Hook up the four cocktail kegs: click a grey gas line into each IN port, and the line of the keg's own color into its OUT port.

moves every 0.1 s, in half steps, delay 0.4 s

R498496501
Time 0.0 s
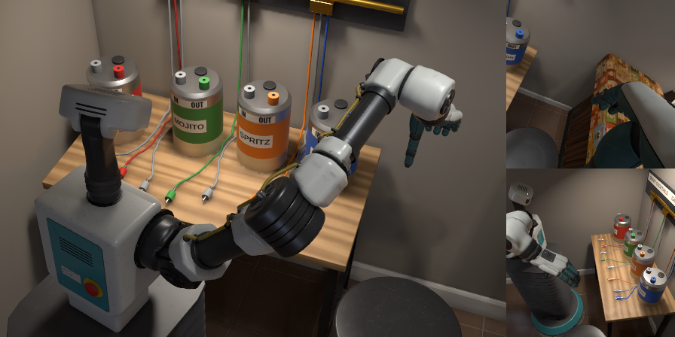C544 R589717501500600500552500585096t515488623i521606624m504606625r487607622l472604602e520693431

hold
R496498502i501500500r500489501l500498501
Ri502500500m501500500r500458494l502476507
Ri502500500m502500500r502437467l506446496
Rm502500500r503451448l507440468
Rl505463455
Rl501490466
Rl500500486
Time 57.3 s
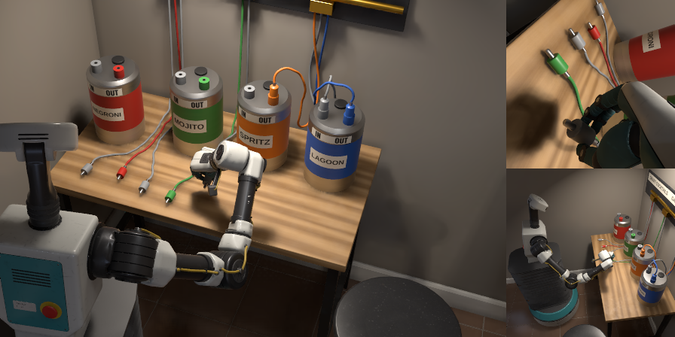C544 R478856618518589542408500539017t514531624i524563626m506562624r491540560l479539554e494850524

R518404525539504484500t505527490
R519410526538504487500r500501499l500501499
R520418530538504487500
R524424533540504486500
R524428537540504486500r500502499l500501500
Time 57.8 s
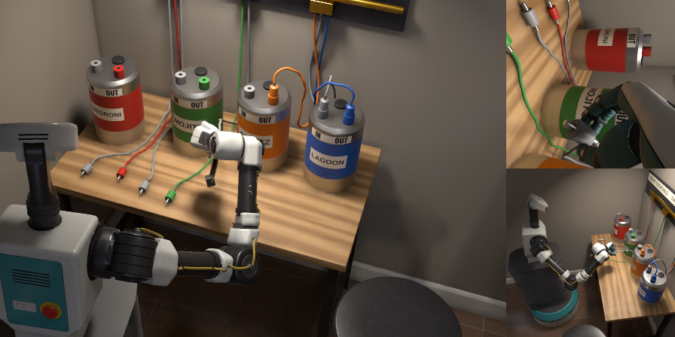C544 R482829623530567568409498542016t514531624i524563626m506561624r490541557l479540552e501843524

R525434539539506484500
R524442541539506484500
R527452542538504487500
R529458546540504486500
R528464549540504486500
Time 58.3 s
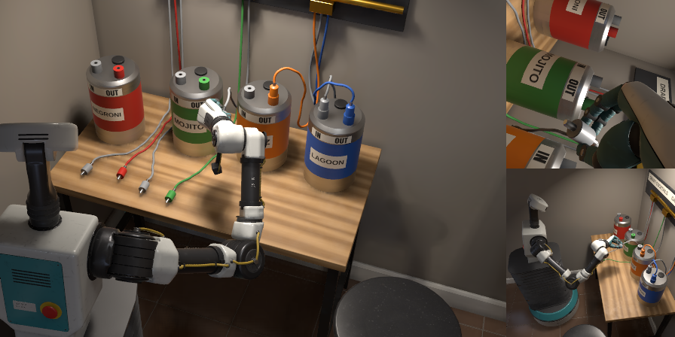C544 R489808632539537584410495544016t514531624i524563626m506561624r490542556l478542551e503839525

R526474549537504485500
R526482549535504486500
R524488546534504487500
R522494542532504488500
R521500539528504489500
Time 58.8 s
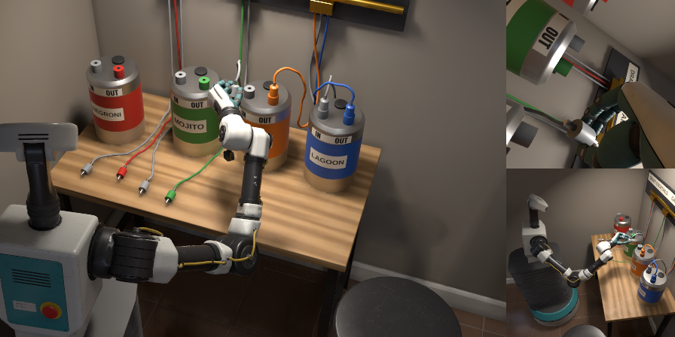C544 R496795644545502589411491545016t514531624i524563626m506561624r490543556l478542551e499841530

R518502534519504492500t506527490m500490496
R513502525511504494500
R507498512
hold
hold
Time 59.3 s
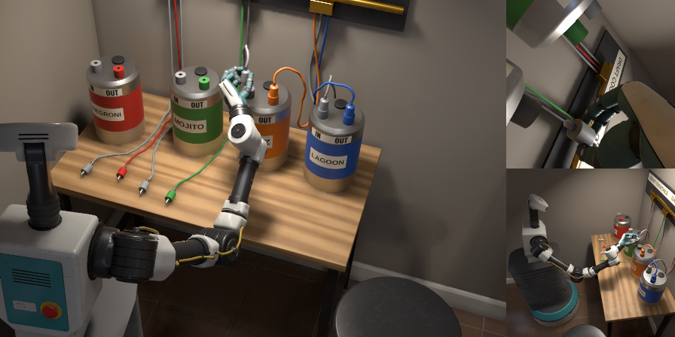C544 R503792655546476586411488544016t514531624i524563626m506561624r490543556l478542551e487844539

R496494497
hold
R496494497
hold
R495494496
R496494497
R496494497
Ri497482493
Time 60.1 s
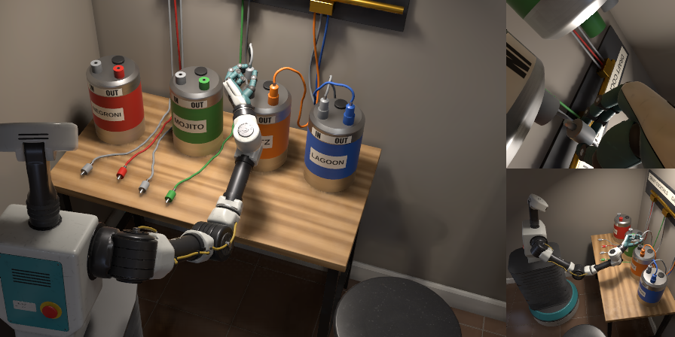C544 R506793659547469583412488545016t514531624i524563626m506561625r490543556l478542551e484843542

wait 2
R498506501508498502500
R501518502514498504500
R501526502511500503500
R502520499
R498516496
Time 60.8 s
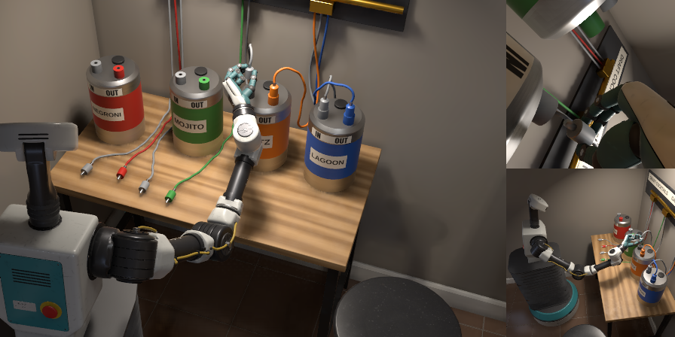C544 R506793659547469583412488545016t514531624i524563626m506561625r490543556l478542551e484843542

R498516496t507527489
R496516497
R497514499
R497510499
hold
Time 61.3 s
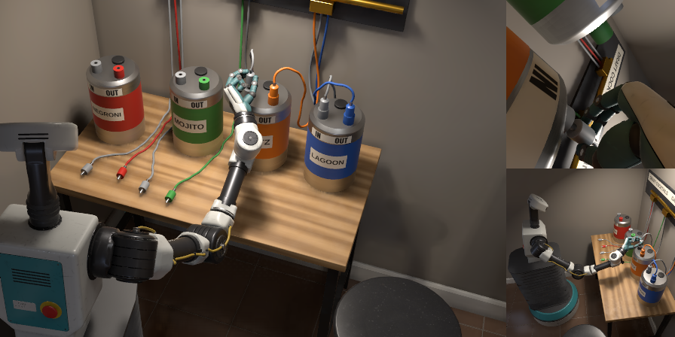C544 R506798660547465581412483544016t514531624i524563626m506561625r490543556l478542551e480846542

hold
R498514501501500506500t509532486i496479491m499487493
R500520500501500511500t509534485m499486493
R501526502502500512500
R499524503502502512500
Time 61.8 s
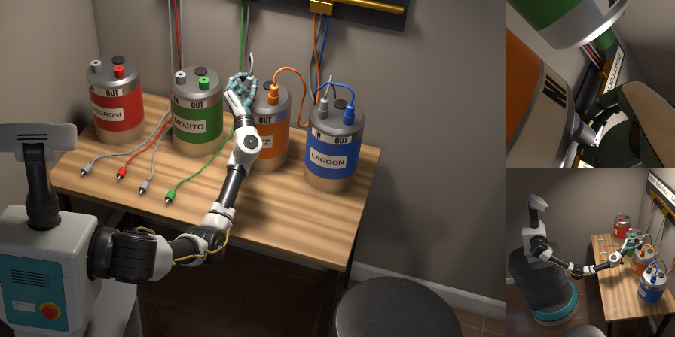C544 R506801659547464581412483544016t514531624i524563625m506561625r490543556l478542551e479847541

R499530503502502512500
R501536502500500513500
R501536502498500510500t508534484i498482493m501484492
hold
hold
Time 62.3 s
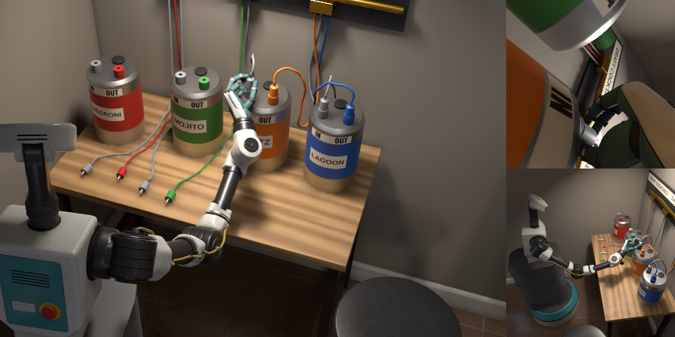C544 R506802660549465580413476543016t511531624i523562625m504561625r490543556l478542551e477848542

hold
R501512502494502497500
R500502500493502490500
R497490499492502489500
R496482497493500488500
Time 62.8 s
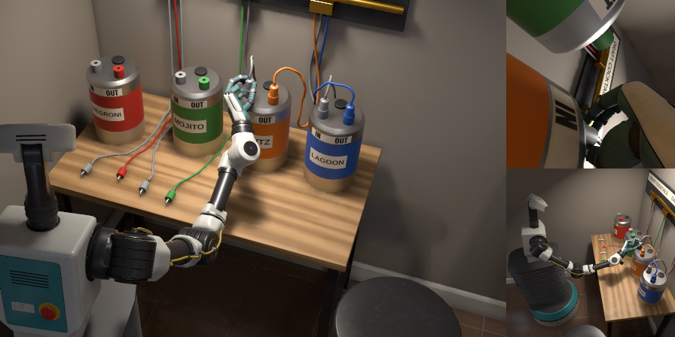C544 R506804660551465579414470542015t508533623i524563625m505564626r490543556l478542551e475849542

R496482497
Rt507533485m499485493
R496484497501500497500
hold
hold
